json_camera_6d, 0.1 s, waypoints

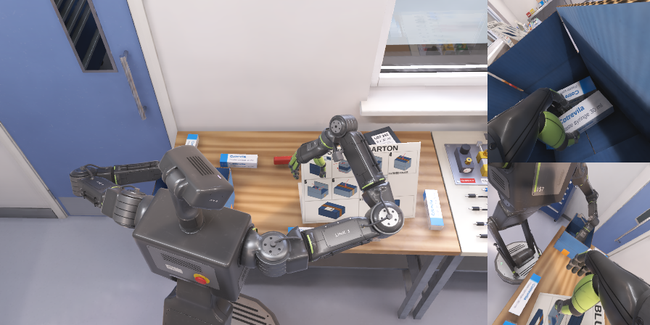R 213 39 1472, 13 69 71, -99 1 17, 64, tips 15 7 125, 21 86 125, 4 86 125, -12 86 122, -28 89 109. L -157 172 1747, 1 68 74, -99 -7 8, 38, tips 15 -19 124, 21 -73 126, 4 -72 126, -12 -72 122, -28 -69 109. Base. Camera 2331, -7 -61 -79
{"right": {"position": [0.213, 0.039, 1.472], "rotation": [-0.108, 0.723, -0.683, -0.986, 0.011, 0.167], "gripper": 0.064, "thumb": [0.015, 0.007, 0.125], "index": [0.021, 0.086, 0.125], "middle": [0.004, 0.086, 0.125], "ring": [-0.012, 0.086, 0.122], "little": [-0.028, 0.089, 0.109]}, "left": {"position": [-0.157, 0.172, 1.747], "rotation": [-0.100, 0.733, -0.672, -0.995, -0.066, 0.076], "gripper": 0.038, "thumb": [0.015, -0.019, 0.124], "index": [0.021, -0.073, 0.126], "middle": [0.004, -0.072, 0.126], "ring": [-0.012, -0.072, 0.122], "little": [-0.028, -0.069, 0.109]}, "base": [0.000, 0.000, 0.000]}

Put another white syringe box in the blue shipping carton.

{"right": {"position": [0.212, 0.039, 1.471], "rotation": [-0.108, 0.723, -0.683, -0.986, 0.011, 0.167], "gripper": 0.064, "thumb": [0.015, 0.007, 0.125], "index": [0.021, 0.086, 0.125], "middle": [0.004, 0.086, 0.125], "ring": [-0.012, 0.086, 0.122], "little": [-0.027, 0.088, 0.109]}, "left": {"position": [-0.149, 0.175, 1.749], "rotation": [-0.100, 0.734, -0.672, -0.995, -0.065, 0.077], "gripper": 0.024, "thumb": [0.015, -0.039, 0.119], "index": [0.021, -0.062, 0.123], "middle": [0.004, -0.066, 0.124], "ring": [-0.013, -0.068, 0.121], "little": [-0.028, -0.069, 0.109]}, "base": [0.001, 0.000, 0.000]}
